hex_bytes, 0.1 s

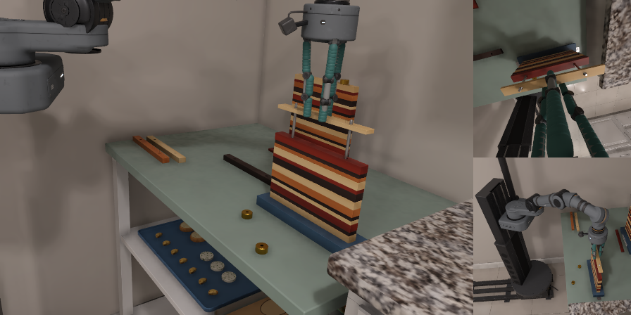R 174 185 809, 1 100 -1, 90 -1 -43, 32. Base. Camera 442, 2 34 94, 100 -5 0

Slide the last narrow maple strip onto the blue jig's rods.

8017F97DF817806800D1B800800800
